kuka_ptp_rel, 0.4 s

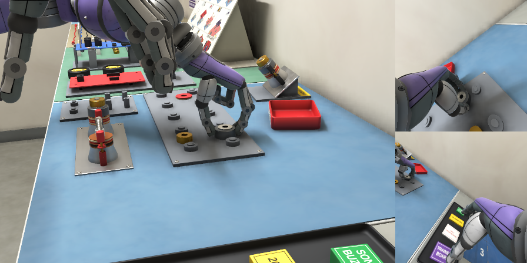R joints 44 118 17 118 107 -67 35, 450 -316 210, 0 0 -100, 100 0 0, 96, tips 15 -12 123, 21 106 124, 4 106 125, -13 107 122. L joints 135 25 -100 83 67 -66 64, 669 57 18, 0 0 -100, -100 1 0, 31, tips 15 -24 124, 24 -70 126, 7 -70 125, -10 -43 56. Torso joints 277. Base. Camera 457 -708 302, 20 92 -34, 97 -22 -4

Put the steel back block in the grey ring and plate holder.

R: PTP_REL {A1 -0.05, A2 0.03, A3 0.02, A4 -0.02, A5 0.01, A6 0.02, A7 -0.01}
L: PTP_REL {A1 -0.10, A2 -0.02, A3 -0.03, A4 -0.07, A5 -0.06, A6 0.09, A7 -0.01}
L: GRIP(36.9)
L: SET_thumb({thumb_x -1.0, thumb_y 16.6, thumb_z 3.3})
L: SET_index({index_x 1.2, index_y -10.2, index_z 2.2})
L: SET_middle({middle_x 0.2, middle_y -9.2, middle_z 2.1})
